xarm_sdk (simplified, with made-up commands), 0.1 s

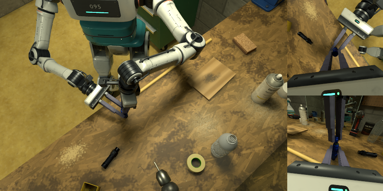R 532 152 57, 42 86 -29, 90 -44 0, 21. L 528 159 108, 7 -20 -98, -95 -31 0, 24. Camera 856 328 934, -42 -10 -90, -11 99 -6
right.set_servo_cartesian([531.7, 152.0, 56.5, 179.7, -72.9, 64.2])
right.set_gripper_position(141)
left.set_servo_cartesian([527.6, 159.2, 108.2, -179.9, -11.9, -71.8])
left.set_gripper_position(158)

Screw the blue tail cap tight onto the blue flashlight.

right.set_gripper_position(0)
left.set_servo_cartesian([529.0, 153.5, 103.1, -180.0, -10.5, -71.8])
left.set_gripper_position(0)
